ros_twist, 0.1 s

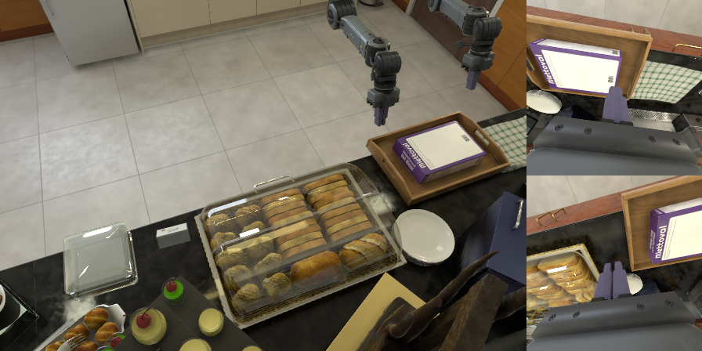R 659 -240 236, 30 3 -95, -5 100 1, 6. L 598 161 258, 30 3 -95, -5 100 2, 0. Base. Camera 1404 -907 1175, -55 18 -82, 28 96 2

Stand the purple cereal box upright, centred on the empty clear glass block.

right_twist: {linear: {x: 0.135, y: 0.168, z: 0.074}, angular: {x: 0.05, y: -0.38, z: 0.07}}
right_gripper: {position: 0.000}
left_twist: {linear: {x: 0.170, y: 0.090, z: 0.053}, angular: {x: 0.02, y: -0.46, z: 0.11}}
left_gripper: {position: 0.000}
cmd_vel: {linear: {x: 0.000, y: 0.000}, angular: {z: 0.00}}
